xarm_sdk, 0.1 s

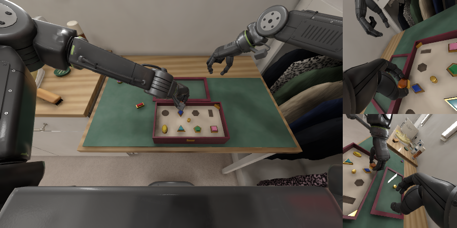R 537 -181 202, 0 0 -100, 34 94 0, 29, tips 13 18 104, 20 60 105, 5 61 105, -9 34 56, -18 33 50. L 453 -40 110, 2 -1 -100, -77 64 -2, 24, tips 12 -20 104, 20 -57 106, 6 -57 106, -8 -34 48, -18 -34 43. Base. Head 0 57. Camera 124 -1 538, 54 0 -84, 0 -100 0
right.set_servo_cartesian([537.4, -180.7, 201.6, 179.9, -0.1, 160.1])
right.set_gripper_position(309)
right.move_thumb(12.8, 18.3, 104.2)
right.move_index(20.1, 59.6, 105.0)
right.move_middle(5.2, 60.7, 105.2)
right.move_ring(-8.6, 33.8, 55.6)
right.move_little(-18.1, 32.9, 50.2)
left.set_servo_cartesian([452.7, -39.9, 110.1, -178.8, 0.3, -129.8])
left.set_gripper_position(257)
left.move_thumb(12.4, -19.8, 104.2)
left.move_index(20.3, -56.7, 105.5)
left.move_middle(6.0, -56.7, 105.6)
left.move_ring(-8.0, -34.2, 47.6)
left.move_little(-18.0, -34.3, 43.3)
base.move(0.0, 0.0, 0.0)
head.move(-0.1, 57.3)

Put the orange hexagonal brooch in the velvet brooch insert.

right.set_servo_cartesian([537.6, -180.6, 201.6, 179.9, -0.1, 160.1])
right.move_thumb(12.9, 18.2, 104.2)
right.move_index(19.8, 60.2, 105.7)
right.move_middle(5.2, 60.8, 105.2)
right.move_ring(-8.6, 33.8, 55.7)
right.move_little(-17.5, 32.5, 49.4)
left.set_servo_cartesian([442.0, -95.0, 98.9, -178.5, 0.0, -144.0])
left.set_gripper_position(101)
left.move_thumb(13.6, -32.5, 101.4)
left.move_index(19.6, -51.2, 104.3)
left.move_middle(5.5, -49.8, 103.3)
left.move_ring(-8.1, -34.4, 47.4)
left.move_little(-17.7, -34.3, 43.2)
base.move(0.0, -0.1, 0.0)
